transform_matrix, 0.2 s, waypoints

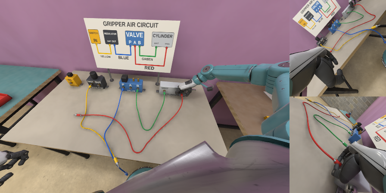R 441 -445 893, -3 2 -100, 51 86 0, 1, tips 18 36 106, 18 58 107, 7 45 62. L 330 371 979, -1 0 -100, -73 68 0, 9, tips 18 -30 106, 18 -65 107, 7 -43 74. Base. Head -23 49. Camera 125 -31 1407, 61 -26 -75, -39 -92 0
right matrix: -0.857 0.514 -0.032 0.441 0.514 0.858 0.022 -0.445 0.039 0.002 -0.999 0.893; gripper: 0.001; thumb: 0.018 0.036 0.106; index: 0.018 0.058 0.107; middle: 0.007 0.045 0.062
left matrix: -0.682 -0.732 -0.005 0.330 -0.732 0.682 -0.001 0.371 0.004 0.003 -1.000 0.979; gripper: 0.009; thumb: 0.018 -0.030 0.106; index: 0.018 -0.065 0.107; middle: 0.007 -0.043 0.074
base: 0.000 0.000 0.000
head: -0.401 0.851

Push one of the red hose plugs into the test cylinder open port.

right gripper: 0.000; thumb: 0.021 0.052 0.096; index: 0.022 0.041 0.096
left matrix: -0.682 -0.732 -0.005 0.329 -0.732 0.682 -0.001 0.372 0.004 0.003 -1.000 0.979; gripper: 0.010; thumb: 0.018 -0.029 0.106; middle: 0.007 -0.043 0.073
